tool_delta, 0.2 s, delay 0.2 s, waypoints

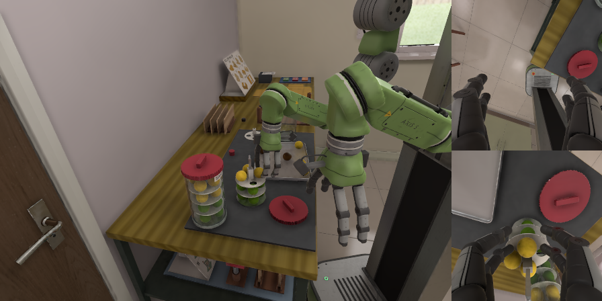R 99 504 734, -12 99 -2, 18 0 -98, 46, tips 18 -31 146, 18 31 147, -18 31 146, -18 -31 146. L 194 388 397, 0 100 0, -13 0 99, 126, tips 18 74 147, 18 -74 147, -18 -74 147, -18 74 147. Base. Camera 632, -4 50 87, 100 8 0

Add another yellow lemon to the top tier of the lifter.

R511492456500500500501t500500500i500500500m500500500r500500500 L500500500500500500500 B500500500
